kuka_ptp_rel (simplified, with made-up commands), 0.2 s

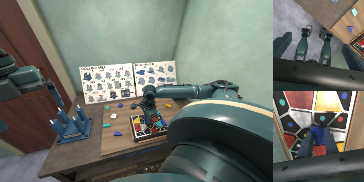R joints 26 80 -40 127 74 -85 -31, 324 -343 66, 0 0 -100, 96 -28 0, 24. L joints 112 21 -85 94 -68 101 -104, 415 44 336, 0 0 -100, 0 -100 0, 110. Torso joints 409. Base. Head -41 35. Camera 96 -58 534, 62 -54 -57, -66 -75 0

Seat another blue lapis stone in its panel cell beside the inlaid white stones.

R: PTP_REL {A1 -0.02, A2 -0.02, A3 -0.02, A4 -0.04, A5 -0.05, A6 0.03, A7 0.01}
R: GRIP(39.0)
